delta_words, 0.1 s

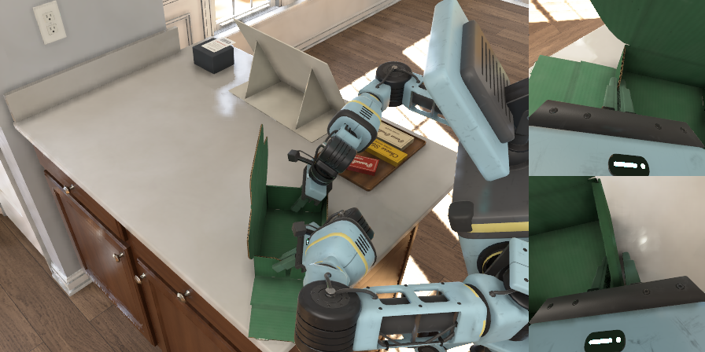R 82 945 955, -44 89 10, 11 -5 99, 22. L 29 918 725, -73 68 9, 12 0 99, 2. Base. Camera 969, 0 66 75, 100 0 0

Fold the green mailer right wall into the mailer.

R left 2 down 15 away 1 tipaway 4 cw 1 tipleft 1 close 1 L right 1 down 8 away 1 cw 1 tipright 1 close 2 B500500500
